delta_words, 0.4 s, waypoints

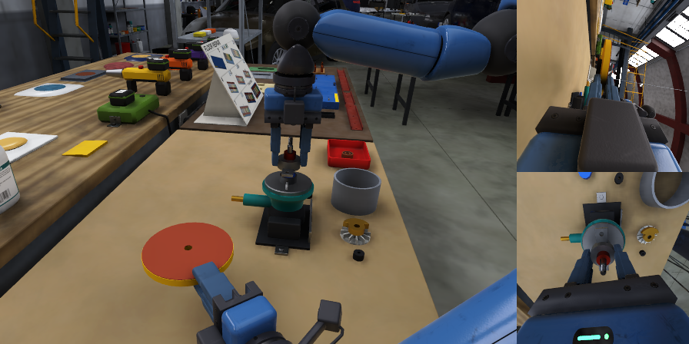R 61 268 601, 0 100 0, 100 0 -1, 41. L -60 321 342, -51 0 86, 0 -100 0, 10. Base. Camera 416, 1 44 90, 100 -1 0

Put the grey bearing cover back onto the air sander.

R down 20 near 1 tipaway 0 close 10 L right 0 tipaway 0 close 10 B500500500
